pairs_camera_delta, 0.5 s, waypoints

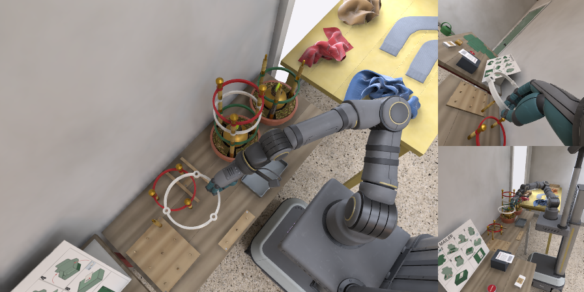R -4 121 828, -27 48 84, -88 23 -41, 3, tips 13 32 104, 19 48 105, 6 48 105. Base. Camera 1106, -2 -39 -92

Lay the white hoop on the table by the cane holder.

position x=-58 y=+99 z=+82 rotation rx=-0.4 ry=-6.1 rz=-14.4 grip=-3 thumb thumb_x=+1 thumb_y=+9 thumb_z=-3 index index_x=+0 index_y=-4 index_z=-1 middle middle_x=-1 middle_y=-6 middle_z=-3 | base forward=+0 left=+0 turn_left=+0.0
